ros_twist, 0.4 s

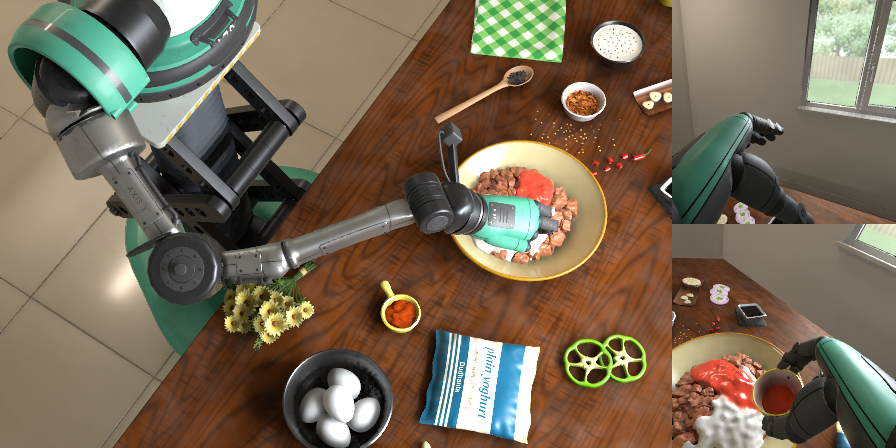R 612 32 130, -2 35 -94, 91 40 13, 54, tips 15 11 124, 24 82 126, 6 79 125, -10 42 56, -22 42 51. L 551 215 481, 70 -40 -59, -69 -58 -43, 96, tips 15 12 123, 21 -106 124, 4 -106 125, -13 -107 122, -28 -104 102. Camera 815 -647 1383, -30 38 -88, 84 54 -5

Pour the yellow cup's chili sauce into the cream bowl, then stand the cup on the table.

right_twist: {linear: {x: -0.002, y: 0.030, z: -0.005}, angular: {x: -0.16, y: -0.09, z: 0.06}}
right_gripper: {position: 0.039}
right_thumb: {thumb_x: 0.000, thumb_y: 0.000, thumb_z: 0.000}
right_index: {index_x: 0.000, index_y: 0.000, index_z: 0.000}
right_middle: {middle_x: 0.000, middle_y: 0.000, middle_z: 0.000}
right_ring: {ring_x: 0.000, ring_y: 0.000, ring_z: 0.000}
right_little: {little_x: 0.000, little_y: 0.000, little_z: 0.000}
left_twist: {linear: {x: 0.000, y: 0.000, z: 0.000}, angular: {x: 0.00, y: 0.00, z: 0.00}}
left_gripper: {position: 0.096}
left_thumb: {thumb_x: 0.000, thumb_y: 0.000, thumb_z: 0.000}
left_index: {index_x: 0.000, index_y: 0.000, index_z: 0.000}
left_middle: {middle_x: 0.000, middle_y: 0.000, middle_z: 0.000}
left_ring: {ring_x: 0.000, ring_y: 0.000, ring_z: 0.000}
left_little: {little_x: 0.000, little_y: 0.000, little_z: 0.000}
